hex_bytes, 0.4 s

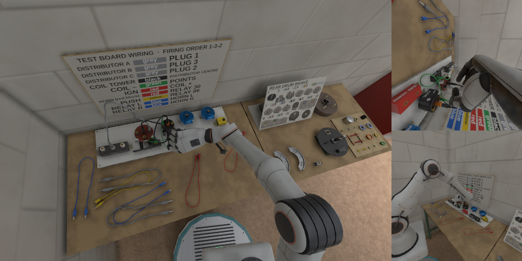R -13 817 361, -52 62 59, -78 -5 -63, 9, tips 24 45 155, 25 89 156, 9 62 105, -14 57 94, -30 56 84. Base. Camera 989, 10 89 44, 99 -11 0

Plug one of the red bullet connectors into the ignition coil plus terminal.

7FF807809800800800ED980080080080080080080080080080080080080080080096EAD3806
